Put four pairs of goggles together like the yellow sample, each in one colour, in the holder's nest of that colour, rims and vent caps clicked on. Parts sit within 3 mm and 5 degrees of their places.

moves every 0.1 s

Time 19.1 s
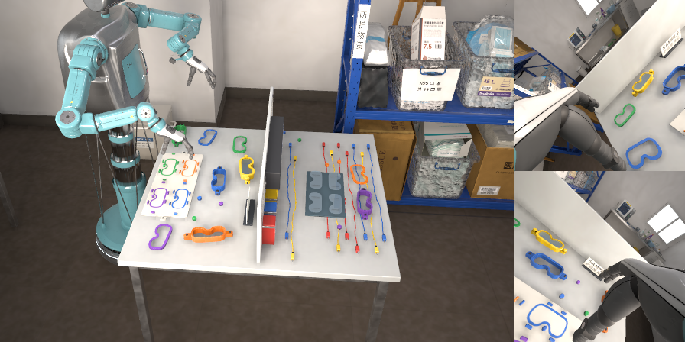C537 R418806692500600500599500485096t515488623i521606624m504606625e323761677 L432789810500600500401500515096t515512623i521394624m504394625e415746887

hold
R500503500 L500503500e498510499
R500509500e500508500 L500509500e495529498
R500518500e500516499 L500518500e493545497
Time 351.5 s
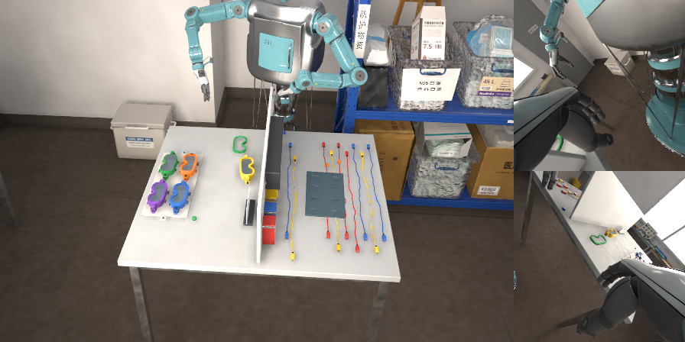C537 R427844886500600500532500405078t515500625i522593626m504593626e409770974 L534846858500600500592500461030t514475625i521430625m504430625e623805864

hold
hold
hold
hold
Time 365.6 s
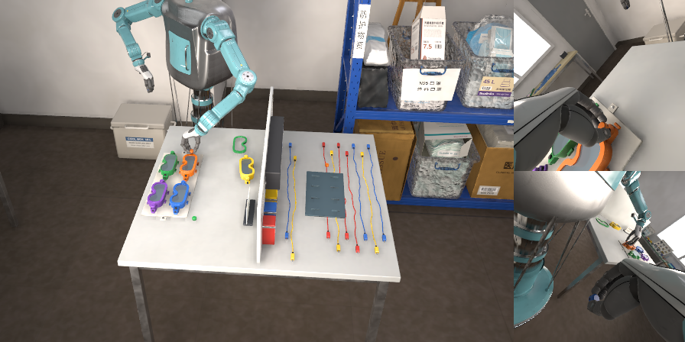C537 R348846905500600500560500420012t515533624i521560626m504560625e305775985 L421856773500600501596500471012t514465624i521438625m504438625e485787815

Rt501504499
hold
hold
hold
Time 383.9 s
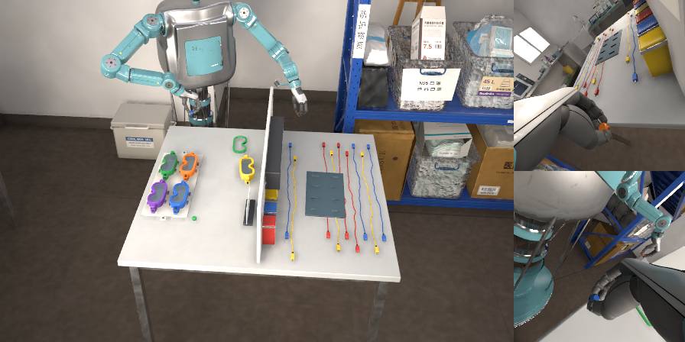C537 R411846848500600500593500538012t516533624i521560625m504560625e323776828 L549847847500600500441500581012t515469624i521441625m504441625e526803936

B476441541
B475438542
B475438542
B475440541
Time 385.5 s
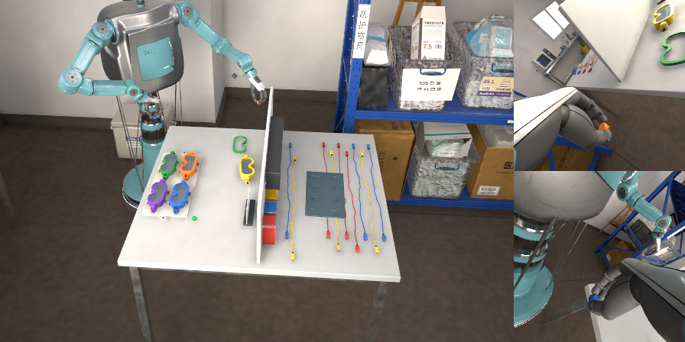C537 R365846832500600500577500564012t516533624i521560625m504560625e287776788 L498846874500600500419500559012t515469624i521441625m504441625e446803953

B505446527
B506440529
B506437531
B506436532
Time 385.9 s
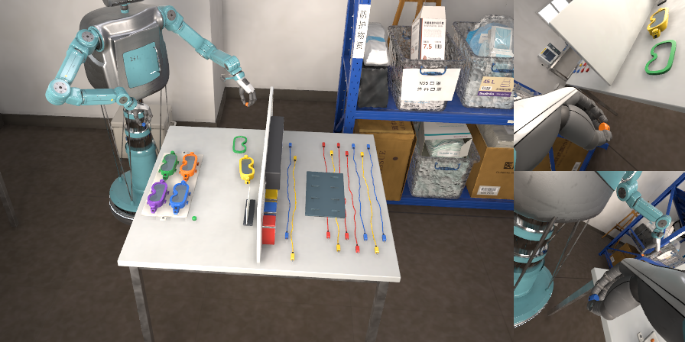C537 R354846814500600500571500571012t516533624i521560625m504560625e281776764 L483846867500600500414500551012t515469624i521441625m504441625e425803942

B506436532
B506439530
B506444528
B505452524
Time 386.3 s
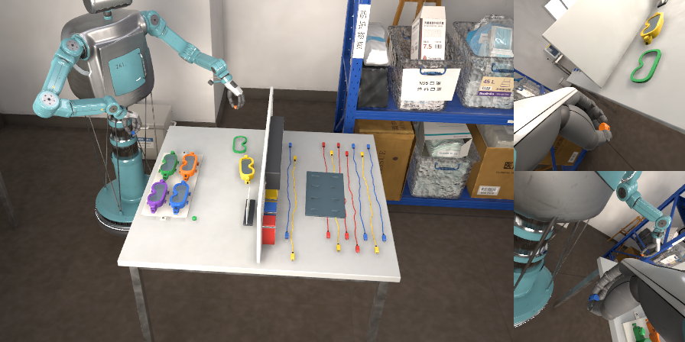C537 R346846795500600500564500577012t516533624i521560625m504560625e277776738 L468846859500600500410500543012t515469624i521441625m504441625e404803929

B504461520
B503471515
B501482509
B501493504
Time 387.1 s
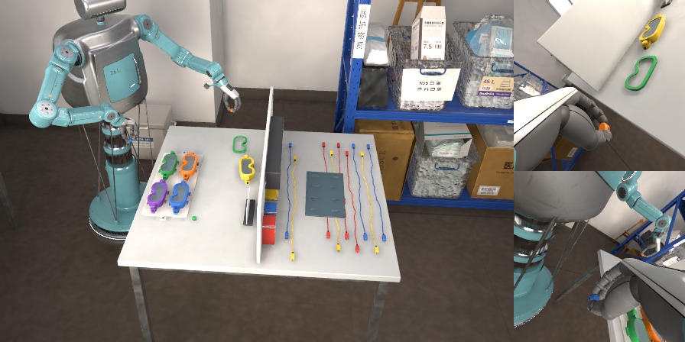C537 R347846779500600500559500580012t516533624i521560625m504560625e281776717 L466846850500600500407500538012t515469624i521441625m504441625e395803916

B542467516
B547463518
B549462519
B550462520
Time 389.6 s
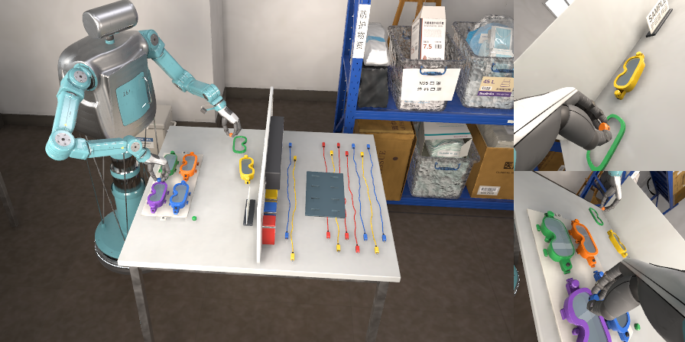C537 R394849704497600491592506538012t516532624i521559625m504560625e315776662 L465846791500600500407500537012t515469624i521441625m504441625e403811860

R536504448494535498500 L465500451500506501500t501493498i500503499
R536504449493534497500t500507498i499495499m500497499e519513507 L465500451499506500500t500493498i500505498
R534506452493532496500t500508498m500496499e522513508 L464500451499505500500
R531508457494529496500 L464500451500505500500m500503499
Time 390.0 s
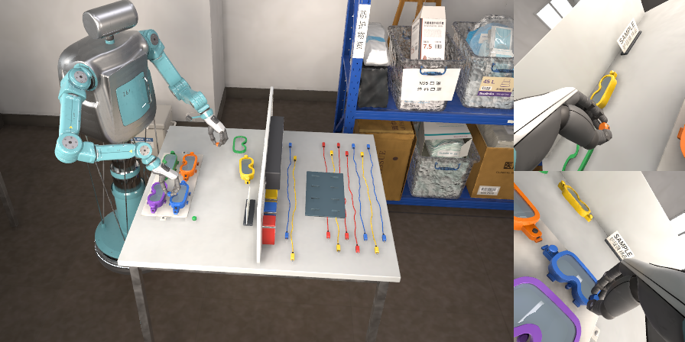C537 R409850683495599485599504490011t516533624i521559626m504559625e322781664 L450846770500600500410500544012t516468624i522441625m504441625e400816846

R522512470496521497500 L464500450500506500500i499504499e498502465
R512514483497512498500 L464500451500506500500e504497468
R505511493 L467500455500505500500e501497469
R502506498t500505499i500496499m500498499 L470500459499505500500e495498468
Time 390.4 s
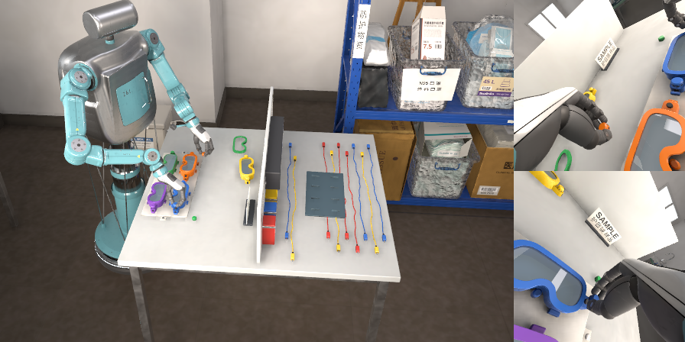C537 R415855674494598482595500470011t516533624i521559626m504559625e328786668 L436846750501600501414500551012t516468624i521441625m504441625e400816832

L476500468499504501500e493499475
R500501501 L484500478
L492500489500501500500
hold
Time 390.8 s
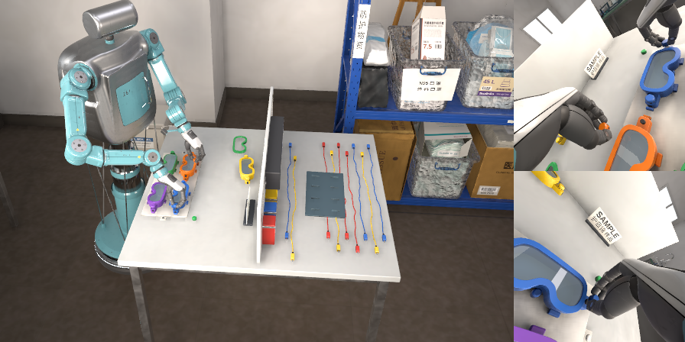C537 R415856674494598482595500470011t516532625i521559626m504559625e328786668 L428846740500600500416500554012t516468624i521441625m504441625e397815824

hold
hold
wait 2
R499502500500500501500
R499505500
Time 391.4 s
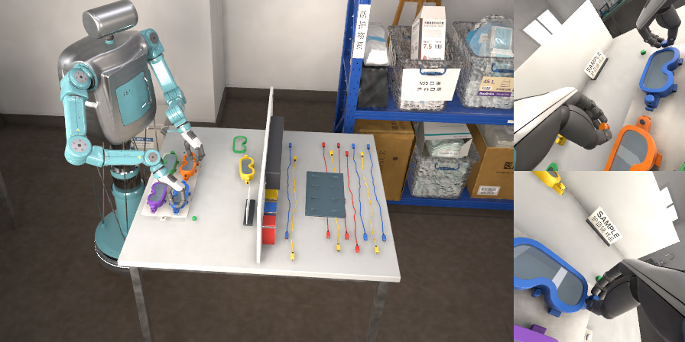C537 R415856674493598482595501470011t516532625i521559626m504559625e328786668 L428846740500600500416500554012t516468624i521441625m504441625e397815824

R499506501
R500506501
R500505500
R500504500
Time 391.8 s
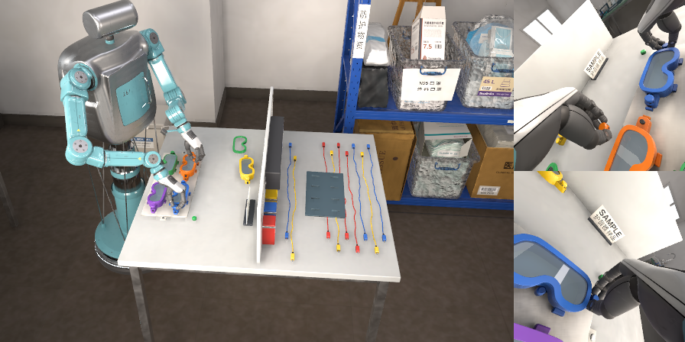C537 R415859674493598482595501470011t516532625i521559626m504559625e328787669 L428846740500600500416500554012t516468624i521441625m504441625e397815824

R500503500
hold
Rt499506498
Rt499507498
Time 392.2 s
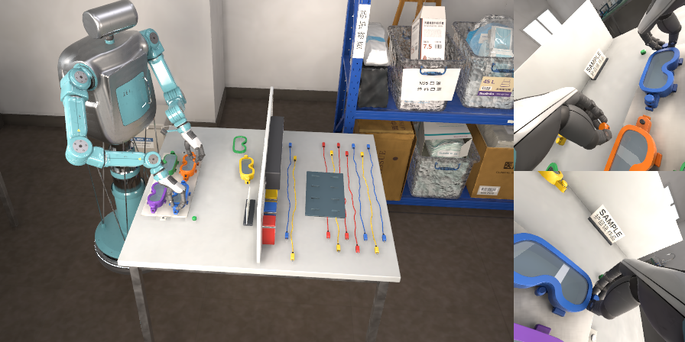C537 R415859674493598482595501470011t515532625i521559626m504559625e328788669 L428846740500600500416500554012t516468624i521441625m504441625e397815824

Rt500508498m501497499 Lt499493498
Ri500496498
hold
hold
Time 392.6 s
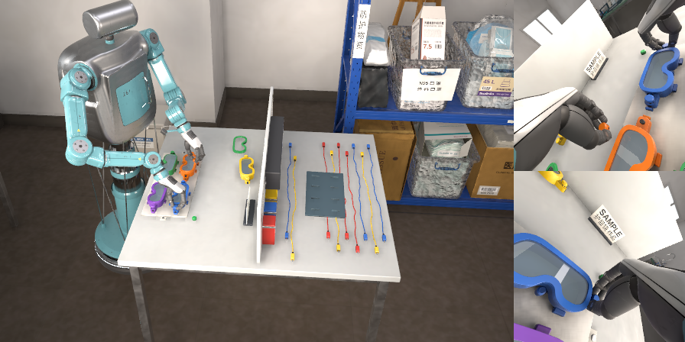C537 R415859674493598482595501470011t515532625i522558625m504559625e328788669 L428846740500600500416500554012t515468624i521441625m504441625e397815824

Rt500504499i500498500m500498499
Rt500501500i500500501m499500500
Rt500499500i500501500m500501500
Rt500498500i500502500m500502500
Rt500498500i500503500m500503500
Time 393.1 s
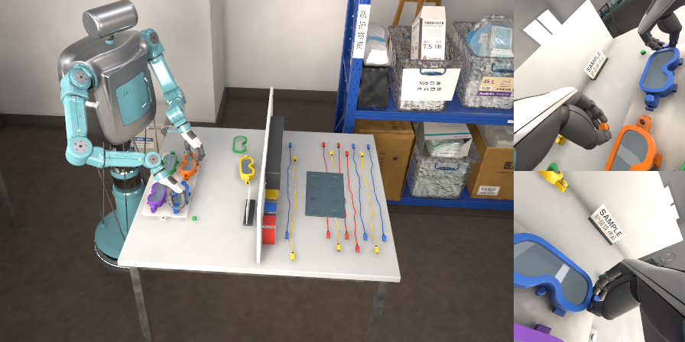C537 R415859674493598482595501470014t515531625i522560626m504561625e328788669 L428846740500600500416500554012t515468624i521441625m504441625e397815824

Rt500497500i500503500m500503500
Ri500505500m500503500
hold
Ri499502500
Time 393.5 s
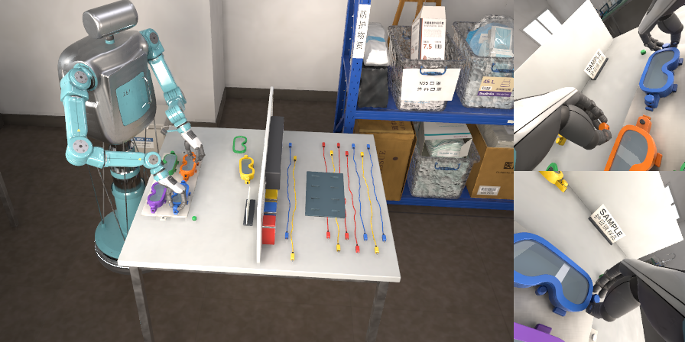C537 R415859674493598482595501470021t515528625i522565626m504564625e328788669 L428846740500600500416500554012t515468624i521441625m504441625e397815824

Rt500501500m500501500
R500499499
hold
R500497500t500496500i500504500m500504500
R500494500
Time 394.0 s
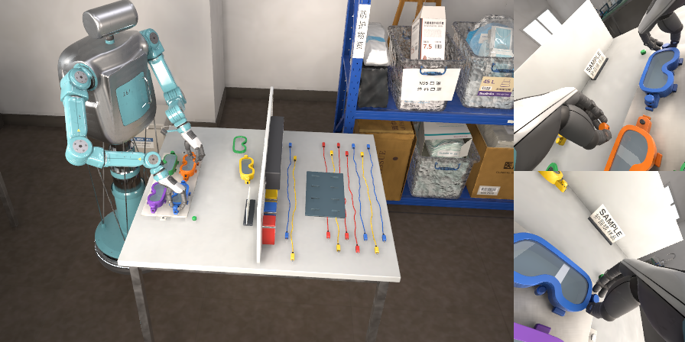C537 R415859674493598482595501470023t515528625i521566626m504566625e328788669 L428846740500600500416500554012t515468624i521441625m504441625e397815824

R503491498502500500500
R508491494507500500500
R512495491512500501500m500501500
R514499489515500501500
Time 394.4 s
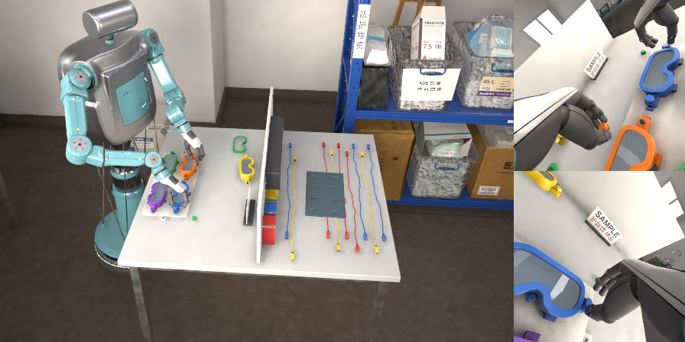C537 R417856672493599491595504470029t515525625i521569626m504569625e329785668 L428846740500600500416500554012t515468624i521441625m504441625e397815824

R512502491512500500500
R506504495506501499500
R501507499
R500508501
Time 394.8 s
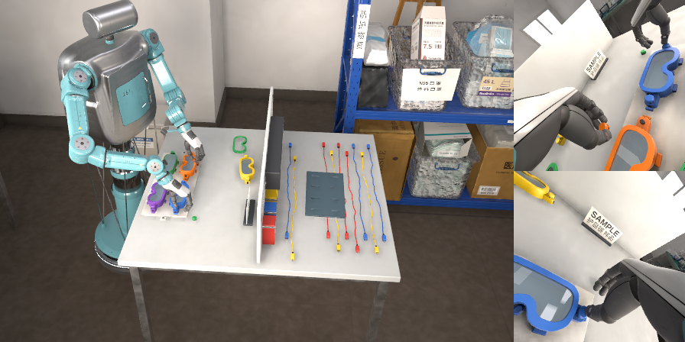C537 R421857670493600502595507470030t514524625i521569626m504570625e332784668 L428846740500600500416500554012t515468624i521441625m504441625e397815824

R499511501
R498514500
R498516500t502502499
R497519500
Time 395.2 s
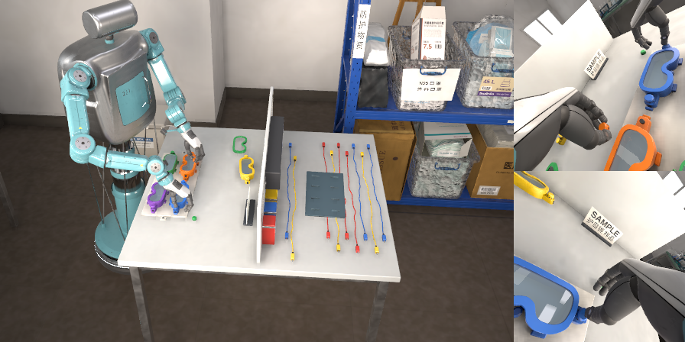C537 R422857670493600502595507470033t513521625i521569626m504570625e333785668 L428846740500600500416500554012t515468624i521441625m504441625e397815824

R496520500t503504500
Rt504506500
R495515501t504507500
R495508501t504508500
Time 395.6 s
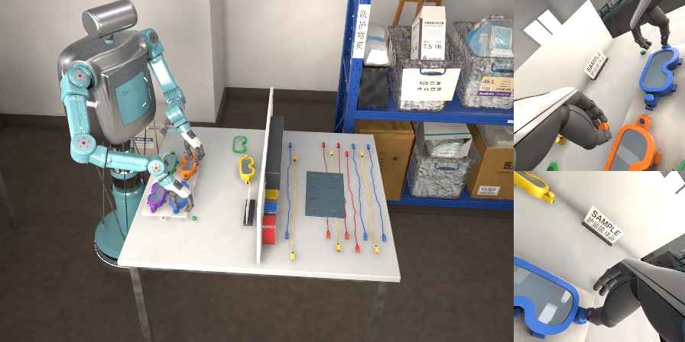C537 R421857670492600503595508470033t513521624i521569626m504570625e333785668 L428846740500600500416500554012t515468624i521441625m504441625e397815824

R496499500
R498491500t504506500
R500488501
R500492501t499498501
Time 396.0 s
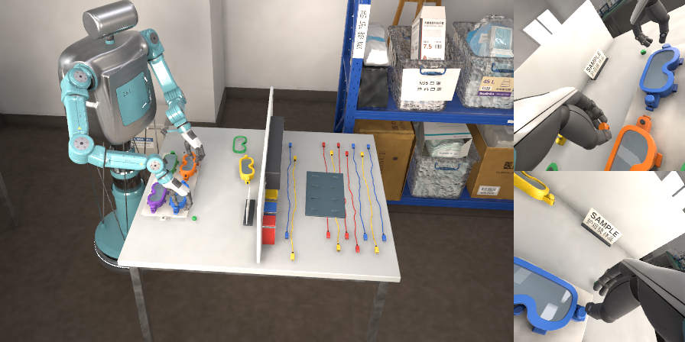C537 R421854670492600502595508470026t517528624i521569626m504570625e331784667 L428846740500600500416500554012t515468624i521441625m504441625e397815824

hold
R500500499t498497500
Rt499498500
hold
hold
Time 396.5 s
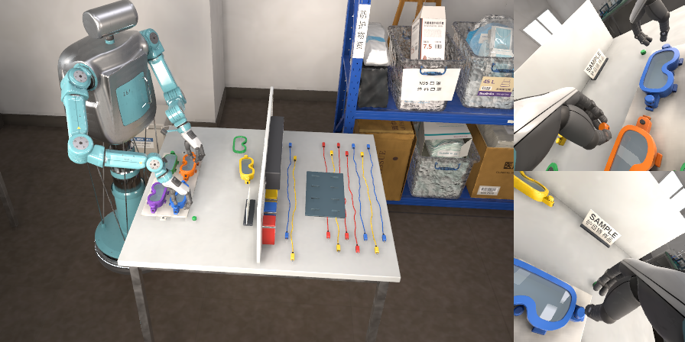C537 R421854670493600502595507470030t515525625i521569626m504570625e331784667 L428846740500600500416500554012t515468624i521441625m504441625e397815824

R500496493500502499500 L494504492500495500500
R499491485499504498500 L487508484500489501500
R499486477499506496500 L480513476500484501500e488496470
R499484475499507496500 L479516474500483500500e494491468
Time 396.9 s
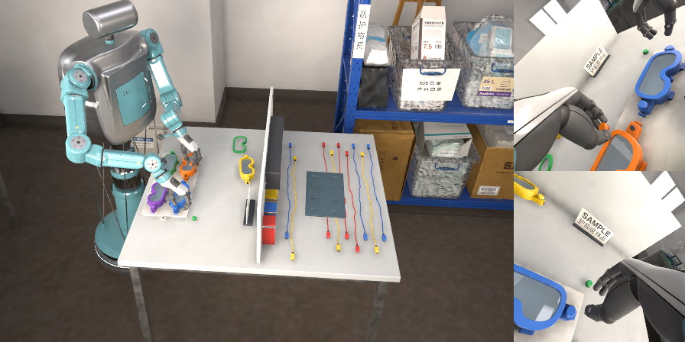C537 R420851665496600501594504465030t515524625i521569626m504570625e329782666 L423849734499600500409499542012t515468624i521441625m504441625e393815817

R500486478499507496500 L485517480500487500500e500490476
R500491485499505497500 L491516488500492500500e503493486
R500495492 L496512496e505496495
L499506499499499500500e505497499
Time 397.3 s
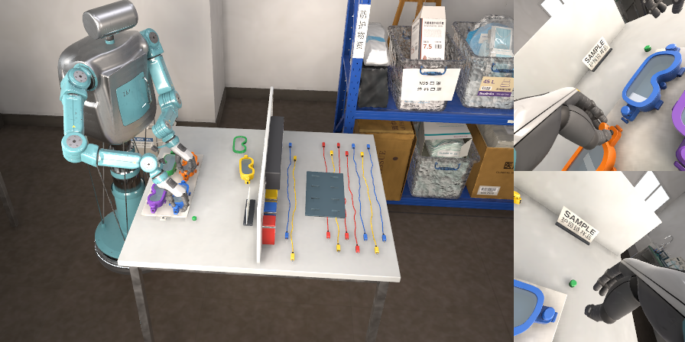C537 R420846658500600500591500459030t515524625i521569626m504570625e327780664 L419856728499600500405499530012t515468624i521441625m504441625e394812809

L501502500e504498501
L500501500
hold
hold
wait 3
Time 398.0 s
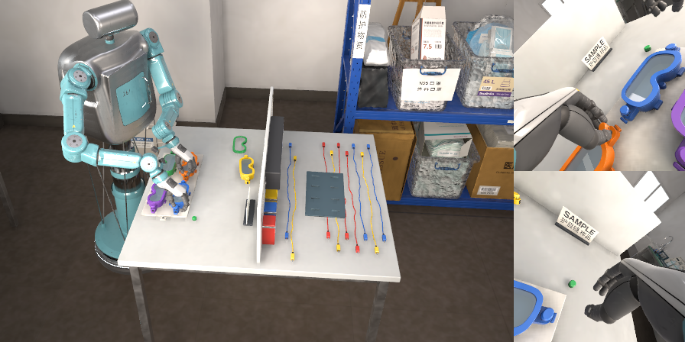C537 R421846658500600500591500459030t515524625i521569626m504570625e327780665 L419856728499600499404500530012t515468624i521441625m504441625e395811810

L499502501
L497504501e504499501
L497506501e507498501
L500506501501500500500e507497500
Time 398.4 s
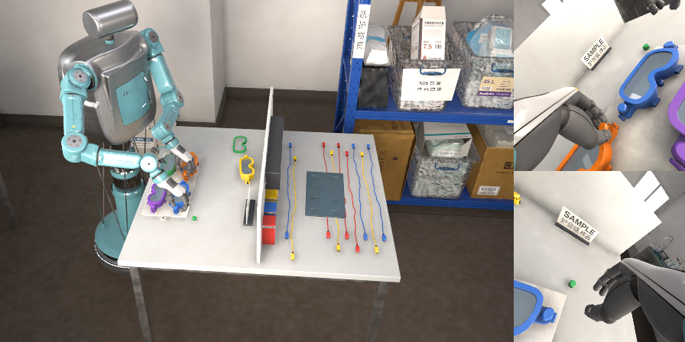C537 R421846658500600500591500459030t515524625i521569626m504570625e327780665 L418858729499600500404500530012t515468624i521441625m504441625e396811810

L500506500e505497500
L500504500e505497500
hold
hold
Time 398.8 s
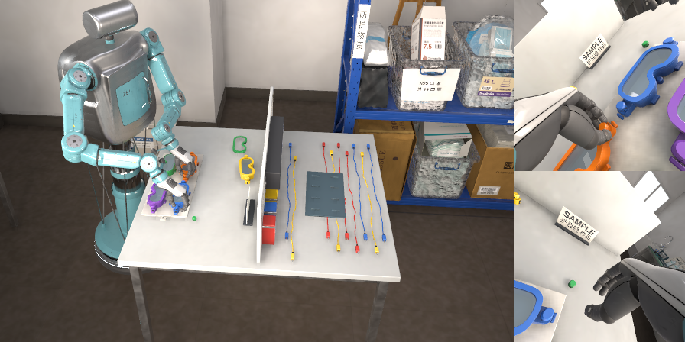C537 R421846658500600500591500459030t515524625i521569626m504570625e327780664 L418859729499600500405499530012t515468624i521441625m504441625e398810810

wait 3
L501500501t500492498i500506498m500504498
L501500501500499500500t500494498i500505498m500503498e505498501
L501500501t500498500i500501500m500501500e505498500
Lt500501500i500499500m500499500e503499500
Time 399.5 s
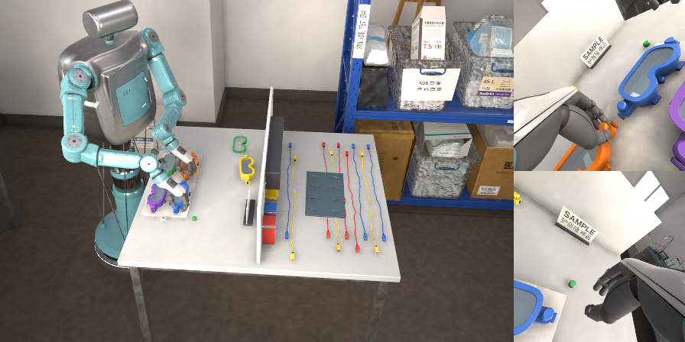C537 R421846658500600500591500459030t515524625i521569626m504570625e327780664 L418859729499600500404499529012t515468624i522441625m504441625e399809810

Lt500501500i500498500m500498500
Lt500501500i500498500m500498500
Lt500502500i500497500m500497500
Lt500502500
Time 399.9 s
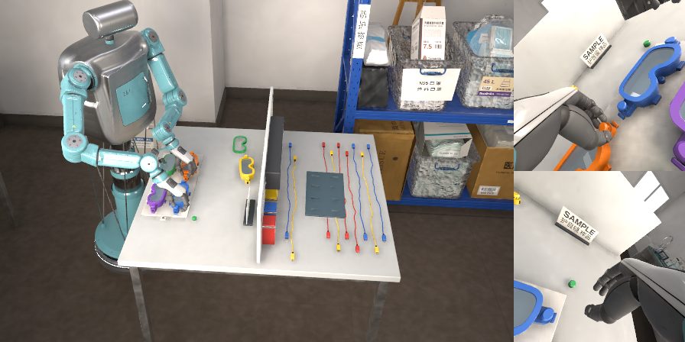C537 R421846658500600500591500459030t515524625i521569626m504570625e327780664 L418859729499600500404499529016t515470624i522438625m504439625e399809810

Li499497500m500496500
hold
hold
L500499500t500502500i500497500m501497500e505497500
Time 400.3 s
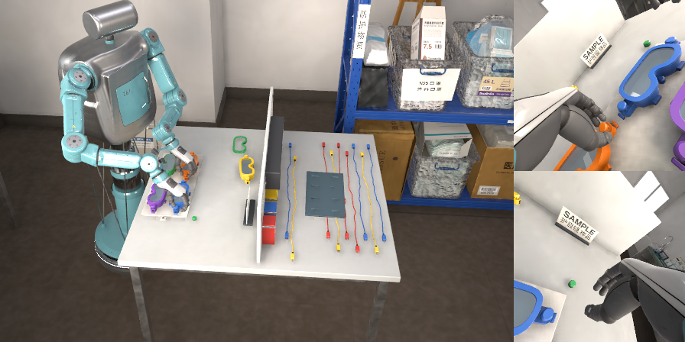C537 R421846658500600500591500459030t515524625i521569626m504570625e327780664 L418859729499600500404499529021t515471624i521435625m504435625e399809810

L500496500t500504500i500495500m501496500e509495500
L501492500e510493499
L506491499500500501500m500498500e513491498
L512492498501500503500e517487496
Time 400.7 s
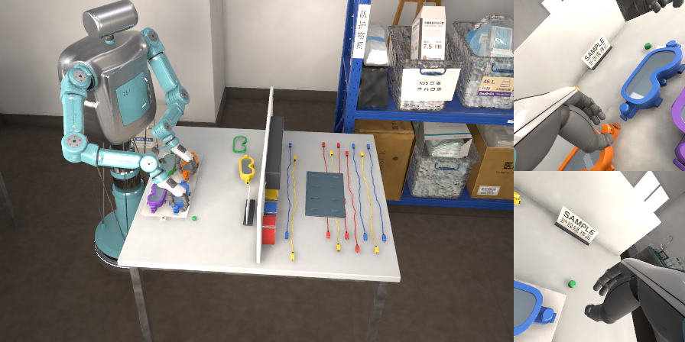C537 R421846658500600500591500459030t515524625i521569626m504570625e327780664 L419857729499600500404499529029t515475624i521431625m504431625e404807810

L517496498502500504500e519485495
L517499498502500505500e517485495
L511503499e511489497
L504506500e506494498
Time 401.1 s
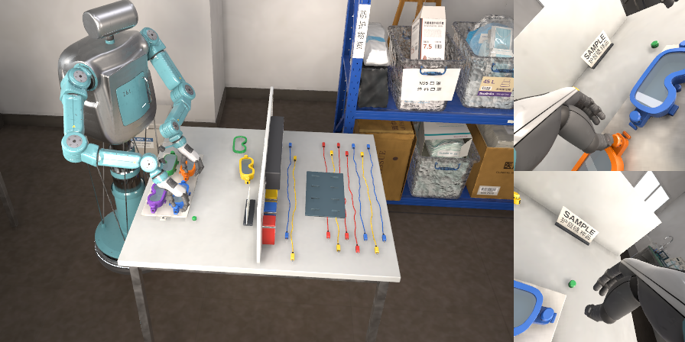C537 R421846658500600500591500459030t515524625i521569626m504570625e327780665 L425856728493600502404493529029t515475624i521430625m504431625e410801808

L500507500e503497499
L500508501e503498499
L500511501e502498499
L500514501t501501501e501499499
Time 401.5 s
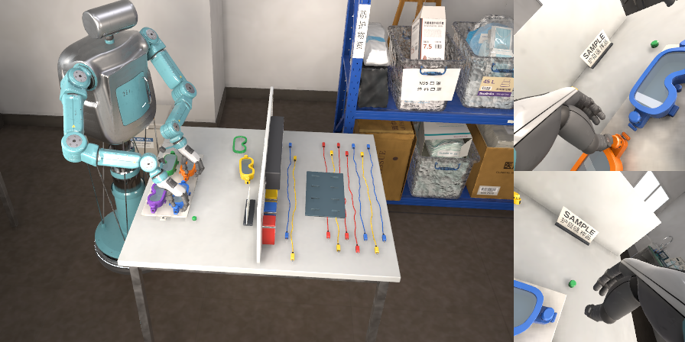C537 R420846658500600500591500459030t515524625i521569626m504570625e327780665 L425857728493600502405493529030t513476624i521430625m504431625e412799807

L500516502t502501501e500500499
L500519503t504500501e499501499
hold
L499518504t505499501
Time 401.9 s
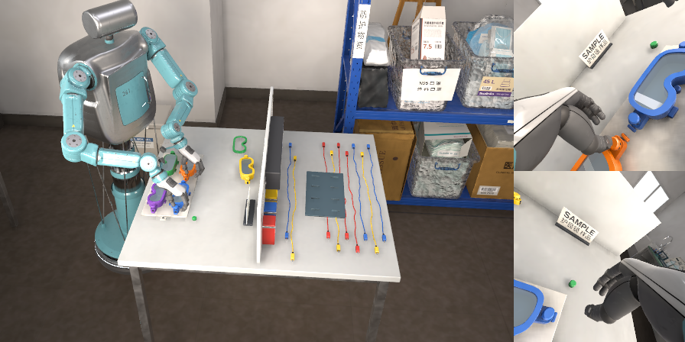C537 R420846658500600500591500459030t515524625i521569626m504570625e327780665 L425857727492600502405492529031t512477624i521430625m504431625e414797806

L499511504t506499501e500501501
L499503504t507499501e503498502
L499495503
L499488501
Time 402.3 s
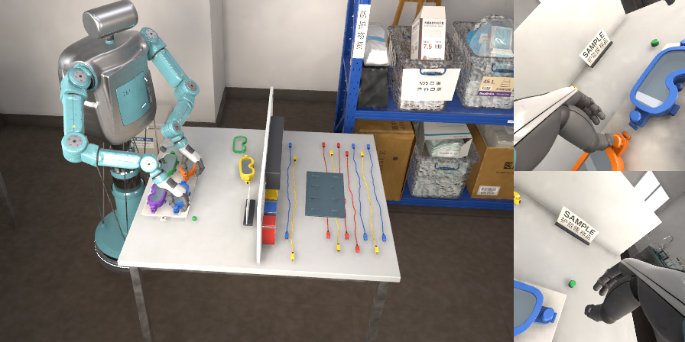C537 R421846658500600500591500459030t515524625i521569626m504570625e327780665 L425857729492600503405491529030t518476625i521430625m504431625e415796807

L499488499t499500500
Lt497500500
hold
L500500500t498500500
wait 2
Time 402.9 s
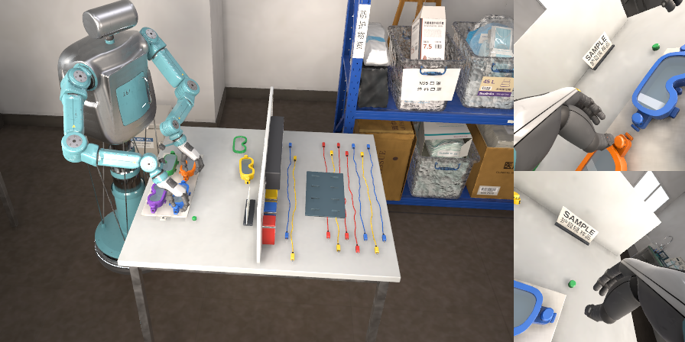C537 R421846658500600500591500459030t515524625i521569626m504570625e327780664 L425854728493600502404493529030t515476625i521430625m504431625e416796807

hold
R509507503500509500500 L506501509500499500500t500505500i500495500m500495500
R519515507500517500500 L513501519500498500500t500511500i500489500m500489500
R529524512500525500500e539522524 L522502531500497499500t500516500i500485500m500485500
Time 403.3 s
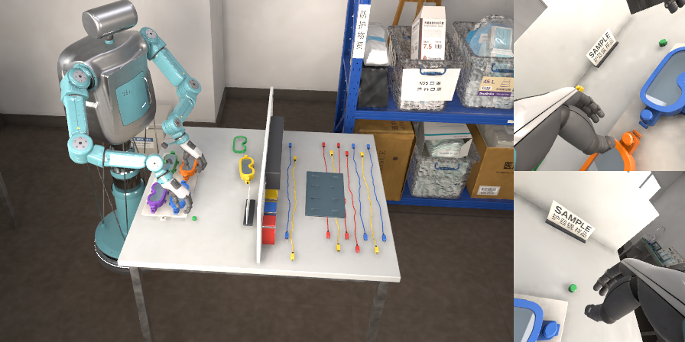C537 R426850660500600501584500445030t515524625i521569626m504570625e332784667 L428854733494600502404493527045t515483625i521423626m504423625e417796811

R532529513499528501500e547522531 L527502539500496499500t500514500i500487500m500487500
R525528510499522500500 L530502545500495499500m500492500e518499542
R514522506499513500500 L532502548500494499500e516496544
R505513502 L533502548500494498500e513494544
